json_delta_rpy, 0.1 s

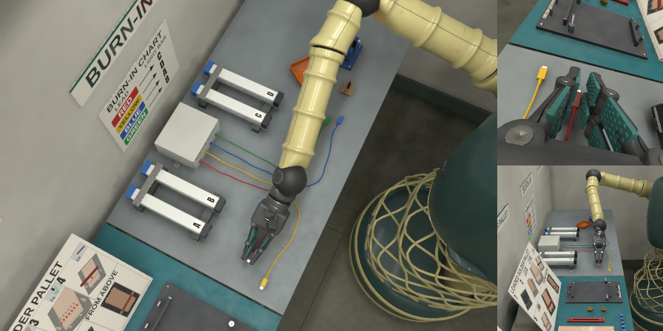R 585 407 55, 9 82 -57, 99 -11 0, 12. Camera 490 598 1307, 15 -31 -94, -92 -40 -2

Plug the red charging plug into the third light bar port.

{"arm": {"position": {"x": 0.3, "y": 0.1, "z": 0.4}, "grip": 0.00}}
